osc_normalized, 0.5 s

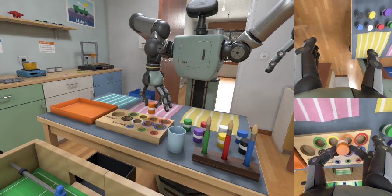R 572 -4 97, 0 0 -100, -15 99 0, 29, tips 0 -24 145, 23 79 145, 0 22 146, -23 79 145. L 463 455 277, 0 0 -100, 0 -100 0, 126, tips 0 76 145, 23 -74 147, 0 -74 147, -23 -74 147. Base. Camera 1112 361 318, -77 -56 -29, -59 80 2

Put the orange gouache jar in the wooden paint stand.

[0.020, 0.077, -0.098, 0.001, -0.006, 0.000, 0.78, 0.000, 0.000, 0.000, 0.000, 0.000, 0.000, 0.000, 0.000, 0.000, 0.000, 0.000, 0.000, 0.000, 0.000, 0.000, 0.000, 0.000, 0.000, -1.00, 0.000, 0.000, 0.000, 0.000, 0.000, 0.000, 0.000, 0.000, 0.000, 0.000, 0.000, 0.000, 0.000, 0.000, 0.000]
